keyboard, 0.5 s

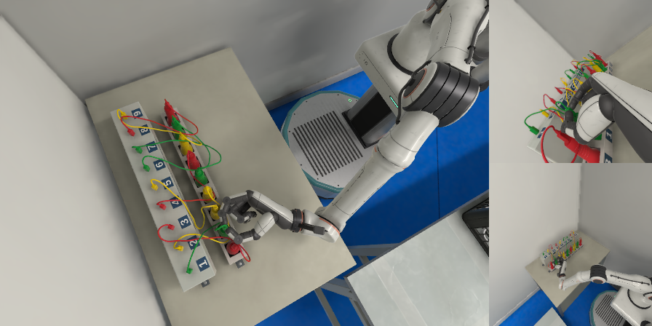R -5 761 63, -87 8 -49, -50 -6 86, 0, tips 27 52 155, 26 79 156, 9 64 89, -14 61 79, -31 59 72. Base. Camera 891, 7 95 31, 100 -7 0

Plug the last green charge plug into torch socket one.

> f4 i1 j1 thumb -1 0 -1
